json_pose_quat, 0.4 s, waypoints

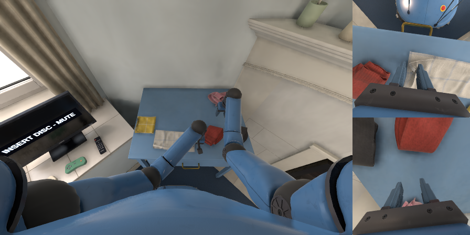R 622 -309 252, 14 0 -99, 1 100 0, 45. L 413 -110 211, 0 0 -100, 7 100 0, 30. Base. Head 0 56. Camera 101 0 987, 56 0 -83, 0 -100 0
{"right": {"position": [0.622, -0.309, 0.252], "rotation": [0.070, 0.003, 0.998, 0.001], "gripper": 0.045}, "left": {"position": [0.413, -0.110, 0.211], "rotation": [0.001, 0.037, 0.999, 0.002], "gripper": 0.030}, "base": [0.000, 0.000, 0.000], "head": [0.000, 0.981]}

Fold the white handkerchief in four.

{"right": {"position": [0.623, -0.309, 0.252]}, "left": {"position": [0.411, -0.110, 0.200], "rotation": [0.000, 0.035, 0.999, 0.005]}}
